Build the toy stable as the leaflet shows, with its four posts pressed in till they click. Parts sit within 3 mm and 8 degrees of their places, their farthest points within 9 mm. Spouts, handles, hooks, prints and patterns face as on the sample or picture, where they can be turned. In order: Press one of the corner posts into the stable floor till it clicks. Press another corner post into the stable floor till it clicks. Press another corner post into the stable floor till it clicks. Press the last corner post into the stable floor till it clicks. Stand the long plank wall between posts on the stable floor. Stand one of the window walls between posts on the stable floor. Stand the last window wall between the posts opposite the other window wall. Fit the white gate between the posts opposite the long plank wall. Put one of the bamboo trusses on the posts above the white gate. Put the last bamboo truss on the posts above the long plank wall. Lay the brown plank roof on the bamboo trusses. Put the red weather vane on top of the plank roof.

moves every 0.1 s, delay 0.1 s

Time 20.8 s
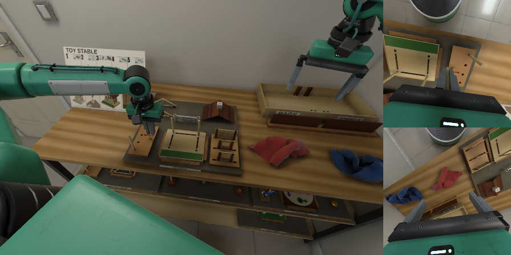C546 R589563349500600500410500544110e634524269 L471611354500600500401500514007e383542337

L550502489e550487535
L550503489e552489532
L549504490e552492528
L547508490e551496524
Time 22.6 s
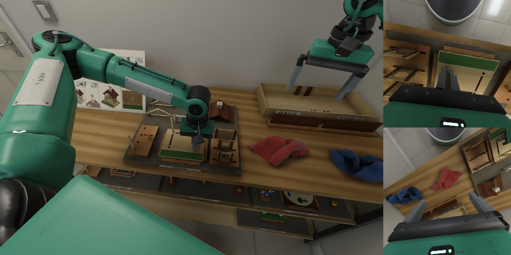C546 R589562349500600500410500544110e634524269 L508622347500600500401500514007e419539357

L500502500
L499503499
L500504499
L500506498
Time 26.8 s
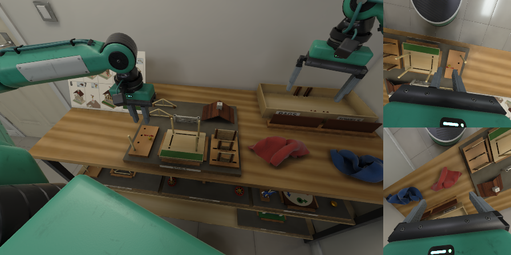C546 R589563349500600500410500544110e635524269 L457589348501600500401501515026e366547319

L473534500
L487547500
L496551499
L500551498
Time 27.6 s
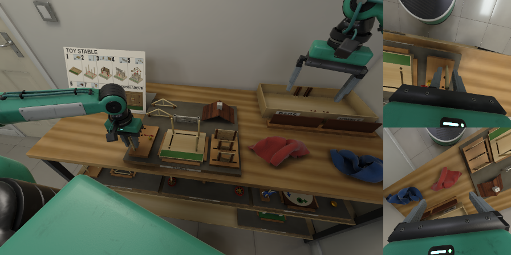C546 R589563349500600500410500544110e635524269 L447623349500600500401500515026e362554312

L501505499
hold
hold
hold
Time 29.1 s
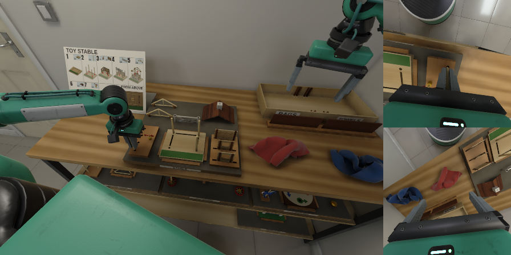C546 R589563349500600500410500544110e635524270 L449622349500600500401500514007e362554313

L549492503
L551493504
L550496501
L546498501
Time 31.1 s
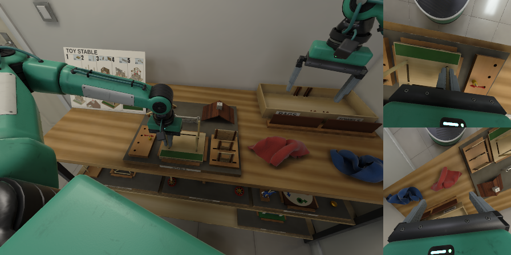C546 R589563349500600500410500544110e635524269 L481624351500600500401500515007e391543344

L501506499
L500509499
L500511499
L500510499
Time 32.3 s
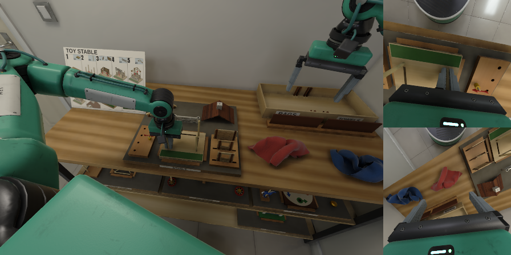C546 R589563349500600500410500544110e634524270 L481627351500600500401500515007e392545345

L500500499
L500500499500500500519
hold
hold
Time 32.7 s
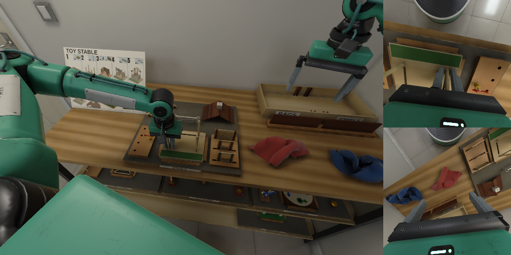C546 R589563349500600500410500544110e635524269 L481627351500600500401500514026e392545345

hold
L500498499500501501500
L500486499500506501500
L500472499500511500500e498488497
L500463498500515499500e494485494
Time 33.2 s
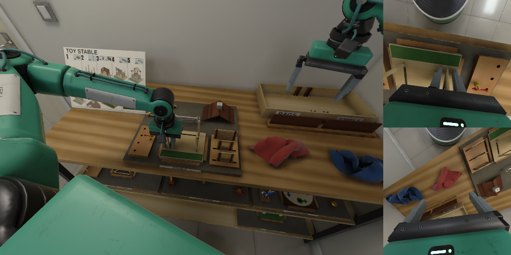C546 R589563349500600500410500544110e635524269 L481623351500600500402500520026e391542344

L500461498500518500500
L501461499500519500500
L503461500500519500500
L509466501500519500500
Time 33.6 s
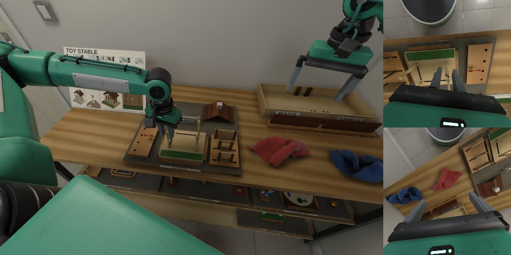C546 R589563349500600500410500544110e635524269 L481609351500600500410500543026e389538342

L518472502500519500500
L528486504500518500500e528486516
L535500506501519500500e537488520
L538508507501519500500
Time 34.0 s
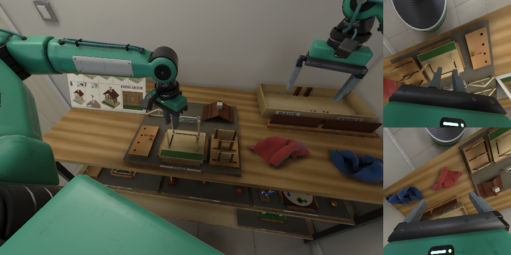C546 R589563349500600500410500544110e635524269 L490598353500600500428500569026e400532347

L537510507500518500500
L536510506500519500500
L536509506500519500500
L536509506500519500500
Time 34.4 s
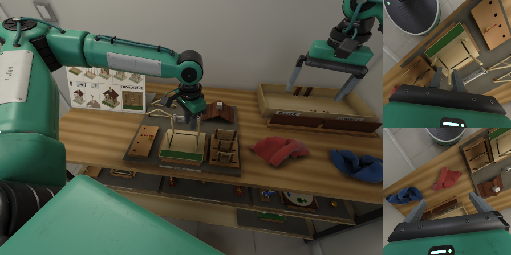C546 R589563349500600500410500544110e634524269 L504602356500600500448500585026e412532353

L537510506501519499500
L537510506501519499500e538503510
L536510506500518499500
L536510507500518500500
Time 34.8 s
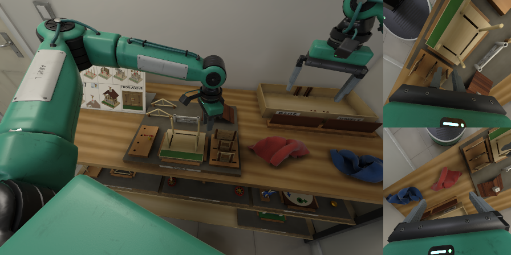C546 R589563349500600500410500544110e634524269 L523607359500600500478500597026e433533359

L535512506501519500500
L529517505501519499500
L522523504500518499500
L512525502500512499500e516515503
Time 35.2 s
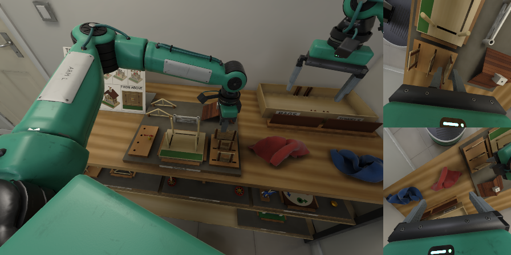C546 R589563349500600500410500544110e634524269 L535612362500600500502500600026e443537361

L504523500501506500500e509512502
L499514499e503508501
Le502503500
hold
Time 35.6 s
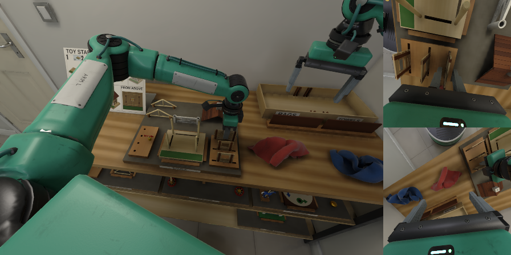C546 R589564349500600500410500544110e634524269 L539622362500600500515500599026e448543362

hold
L500499499
hold
L500499499500500500474
hold
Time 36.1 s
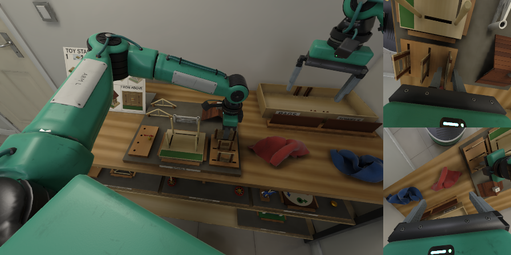C546 R589563349500600500410500544110e634524269 L538622362500600500514500599026e448542362

hold
hold
L499488499
L498476499
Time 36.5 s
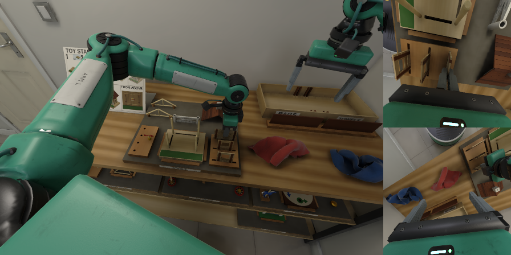C546 R589563349500600500410500544110e634524269 L538622362500600500514500599004e448541362

L495464500
L489456500e487478496
L481454502
L474457503
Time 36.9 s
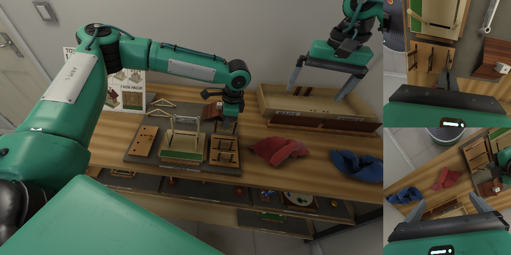C546 R589563349500600500410500544110e634524269 L536608363500600500514500599004e444535361

L467462504
L463465504
L460468505e462490490
L458470505e462491488
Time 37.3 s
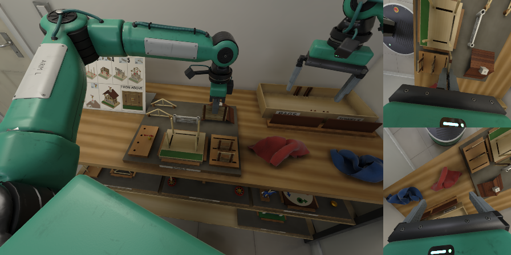C546 R589563349500600500410500544110e634524269 L521589365501600500514500599004e425527356

L456476505e461496487
L456485505e462503487
L465509505e470511491
L476532503e481517496
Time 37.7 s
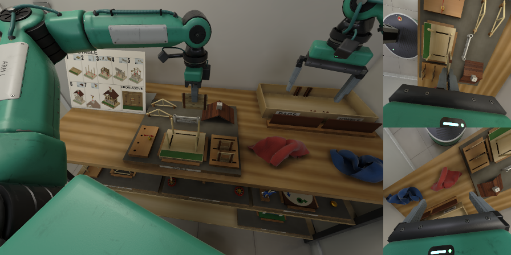C546 R589563349500600500410500544110e635524269 L504581368501600500514500599004e411527352

L488545501e492519501
L497548499e499518504
L501549498
L501546498
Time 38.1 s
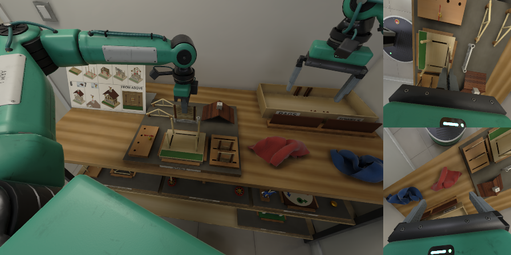C546 R589563349500600500410500544110e635524269 L498599369500600500514500599004e406534351

L500537498
L500525499
L500513499
L500505499
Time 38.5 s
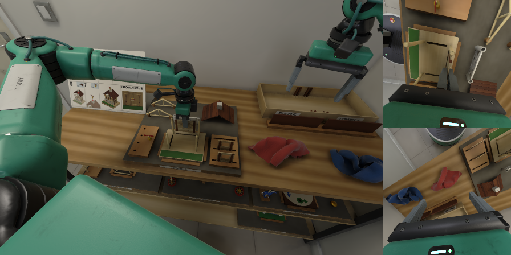C546 R589563349500600500410500544110e635524269 L498616369500600500514500599004e407542353

L500501498
L500500498
hold
hold
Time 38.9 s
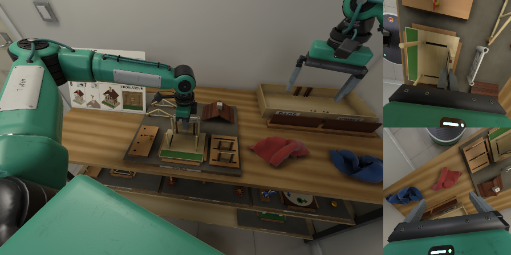C546 R589563349500600500410500544110e635524269 L498617369500600500514500599004e407542353

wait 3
L501502499
L501504499
L500505499
L500506499e502499501
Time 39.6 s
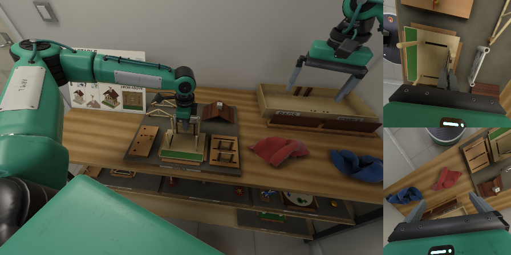C546 R589563349500600500410500544110e635524269 L498619369500600500514500599004e407543353

L500507499
L501506499
L500504498
hold
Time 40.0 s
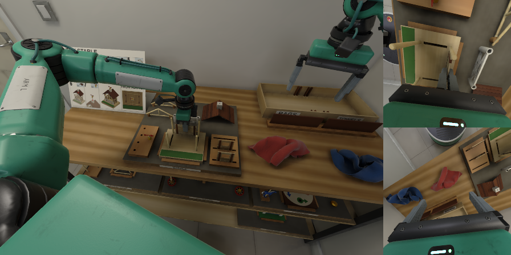C546 R589562349500600500410500544110e634524269 L498621369500600500514500599004e408543354

hold
L500499499500500500500
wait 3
L500499499500500500522
hold
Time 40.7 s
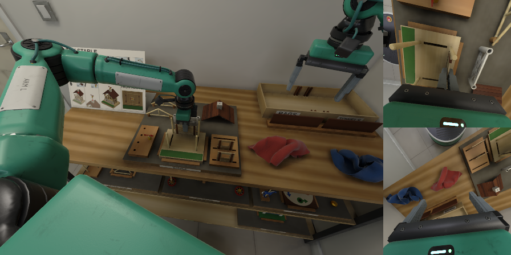C546 R589562349500600500410500544110e634524269 L498621369500600500514500599004e408543354

hold
hold
L500498499
L500487498
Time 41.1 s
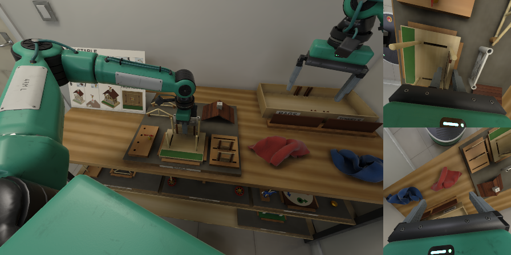C546 R589562349500600500410500544110e634524269 L498621369500600500514500599026e408543354

L501473498
L508462495
L518456491e513481503
L530463484e528481508
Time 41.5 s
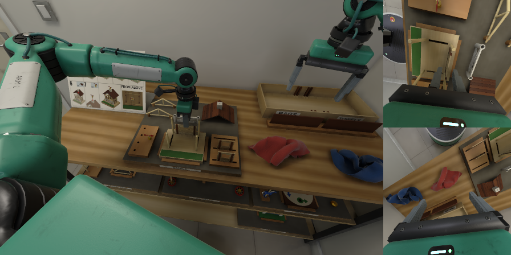C546 R589562349500600500410500544110e635524269 L502606367501600500515500599026e410537353

L541476479e537483511
L547490476
L549499475
L547509476
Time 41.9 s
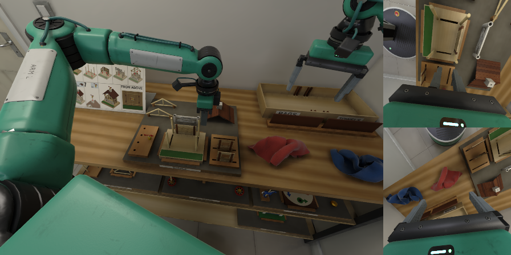C546 R589563349500600500410500544110e634524269 L518600359500600500514500599026e422532357

L543518477e549504508
L534530481
L523540487
L511538493
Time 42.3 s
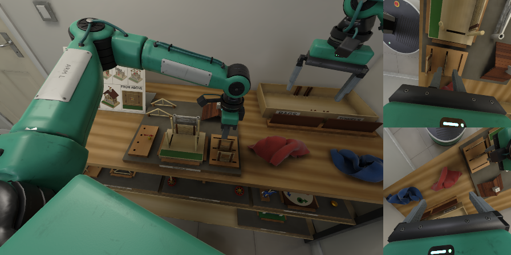C546 R589562349500600500410500544110e634524269 L535613350500600500514500599026e445536361

L503529497
L500516499
L499506499
hold
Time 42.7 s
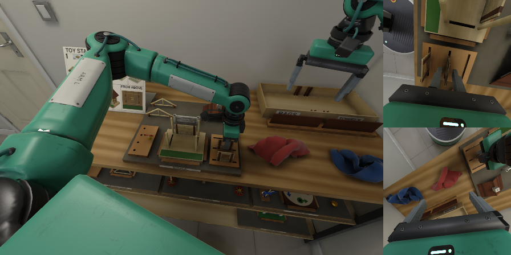C546 R589562349500600500410500544110e634524269 L537621349500600500514500599026e447541362

hold
L500499499500501500474
hold
hold
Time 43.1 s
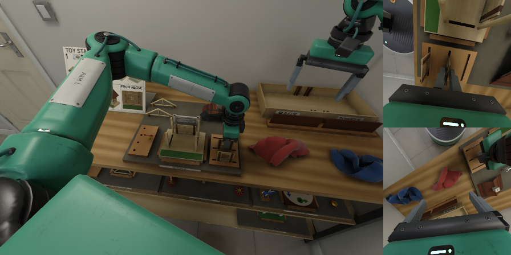C546 R589562349500600500410500544110e634524269 L537621349500600500515500599005e447541362

hold
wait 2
L499488499500498500500e500491499
L496477500500495500500
L486474502500490500500
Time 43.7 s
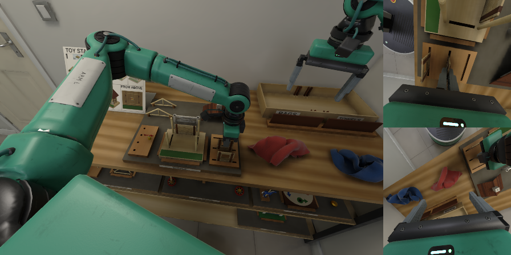C546 R589563349500600500410500544110e634524269 L537618349500600500513500599004e446538361

L475478505500484500500
L470482506500481500500
L468483506500480500500
L468484506500481500500e468492493
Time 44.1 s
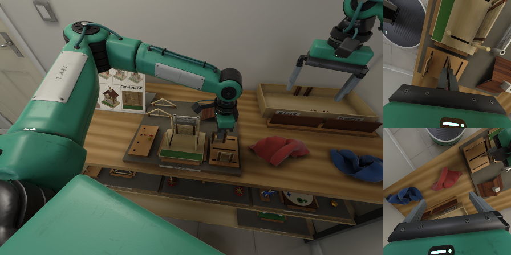C546 R589563349500600500410500544110e634524269 L528610351500600500493500600004e437535360

L469484506500481500500e469492492
L469484506500481500500e469494491
L468485506500481501500
L468485506500481501500
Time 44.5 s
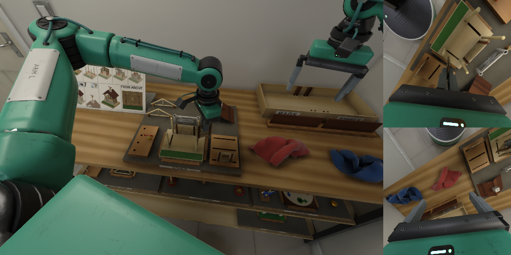C546 R589563349500600500410500544110e634524269 L512603355501600500461500592004e418531356

L469484506500481500500
L469484505500481500500
L469485505500481500500
L469485506500481500500e473498485
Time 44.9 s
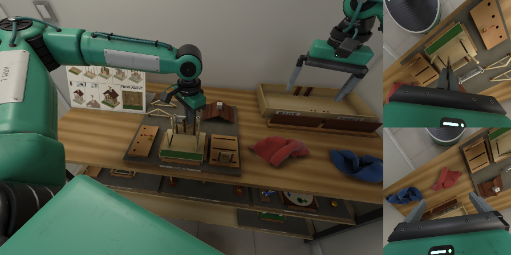C546 R589563349500600500410500544110e634524269 L500597357501600500439500579004e407531351

L469486506499481501500e474498485
L470496505499481501500
L474508505500481500500
L484521503501481500500
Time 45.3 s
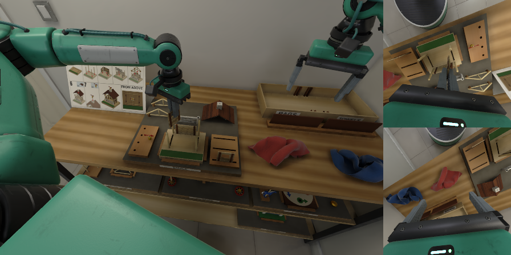C546 R589563349500600500410500544110e635524269 L485593361500600500416501555004e392533343

L494530500501481501500
L500534499500481501500
L501534499500482500500e505508505
L500531499500485499500e504507504
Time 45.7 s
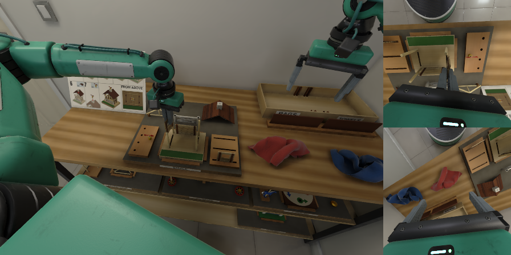C546 R589563349500600500410500544110e635524269 L483605362500600500405500532004e392537343

L500525498500489499500
L500515498500494500500
L500506498
L501501499
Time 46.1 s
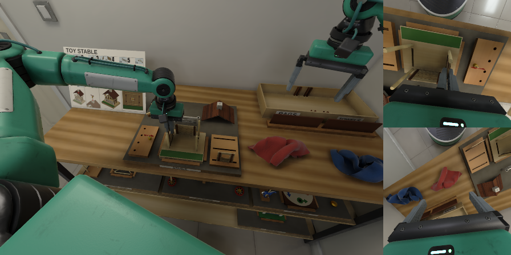C546 R589563349500600500410500544110e635524269 L483616361500600500401500515004e393540345

L501500499501500500500
hold
hold
hold
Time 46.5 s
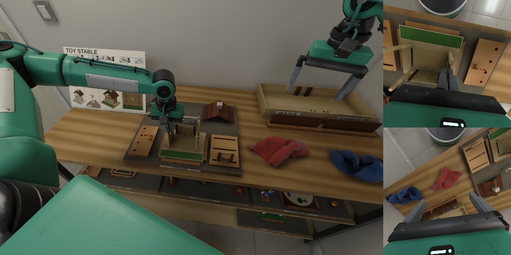C546 R589563349500600500410500544110e635524269 L483617362500600500401500515004e393540345

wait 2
L500501498
L500503498
L500504499
L500506499
L500507498
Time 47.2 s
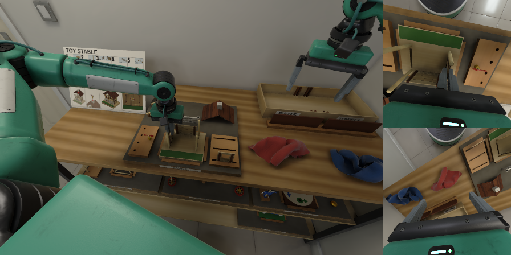C546 R589563349500600500410500544110e635524269 L483618362500600500401500515004e393541345

L500507499
L500504499
hold
hold
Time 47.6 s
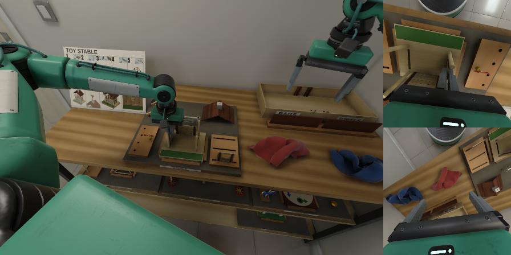C546 R589563349500600500410500544110e635524269 L483621362500600500401500515004e393542345

L500499499
hold
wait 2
L500499499500500500522
hold
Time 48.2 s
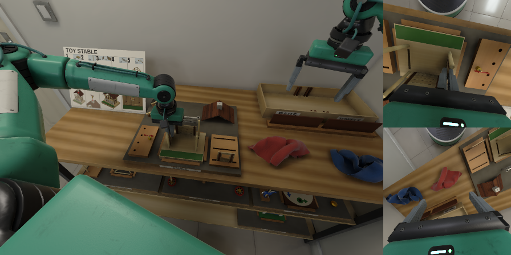C546 R589563349500600500410500544110e635524269 L482621362500600500401500515007e393542345

hold
hold
hold
L501489498500504500500
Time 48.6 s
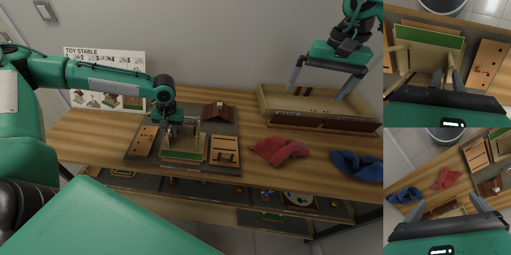C546 R589563349500600500410500544110e635524269 L482621362500600500401500515026e393542345

L501477498500510500500
L503470497500515500500
L506468496500518501500
L512470494500519500500
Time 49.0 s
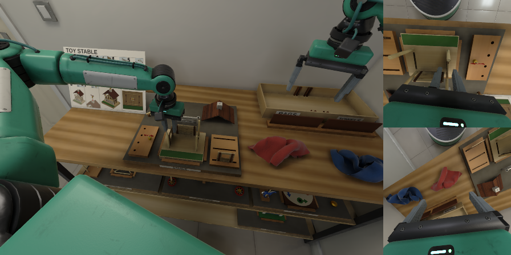C546 R589563349500600500410500544110e635524269 L483611361500600500405500531026e392540344

L518474491500518500500e515486507
L523480488500519500500e521485510
L527487485500519500500
L530494484500519500500
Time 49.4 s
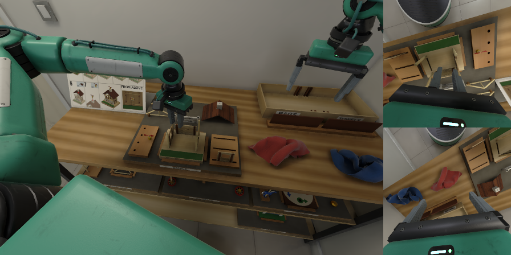C546 R589563349500600500410500544110e635524269 L491601357500600500418500557026e398534347

L530499485500519500500
L530501485500519500500
L530502484500519500500
L530502484500519500500e534496512
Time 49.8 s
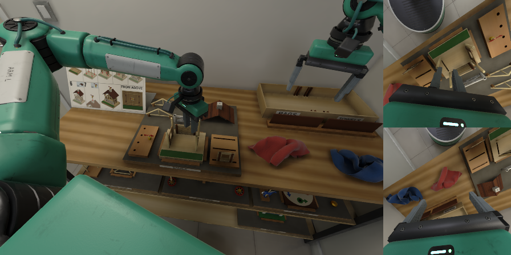C546 R589563349500600500410500544110e634524269 L504601351500600500438500578026e410532353

L529502484500518500500e535495510
L529503484500518500500
L530504484500519499500
L530506485500519499500
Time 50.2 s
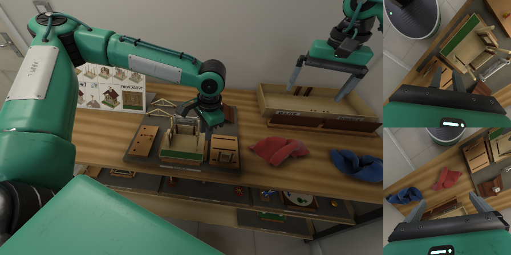C546 R589563349500600500410500544110e634524269 L519603343500600500466500594026e428530358

L529507485500519500500
L526512486500519500500
L524516487500519500500e530508505
L519522490500519500500e526511504
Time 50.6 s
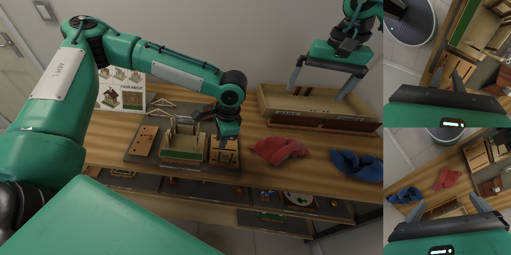C546 R589563349500600500410500544110e634524269 L531609337499600500494500600026e443533361

L513527493500518499500e520515503
L506527495500513499500
L502523497500507499500
L500515499
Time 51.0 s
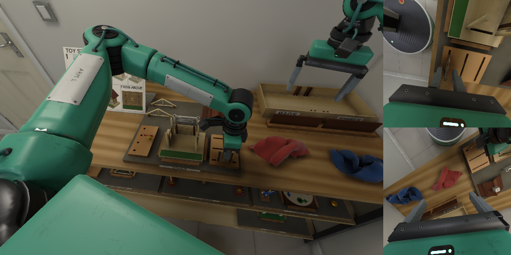C546 R589563349500600500410500544110e634524269 L534619335500600500513501599026e448538362

L500506500
L500501499501500500500
L499499499
hold
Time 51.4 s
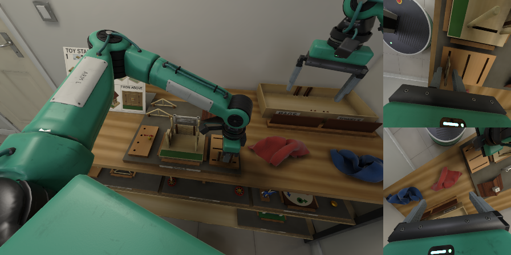C546 R589563349500600500410500544110e634524269 L535622335500600500515500599026e449540362

hold
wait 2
L500499499500500500474
hold
hold
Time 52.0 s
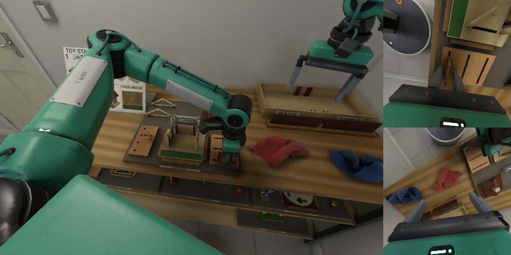C546 R589563349500600500410500544110e634524269 L534622335500600500515500599019e449540362

hold
hold
hold
L499488499500498500500
L498477500500495500500
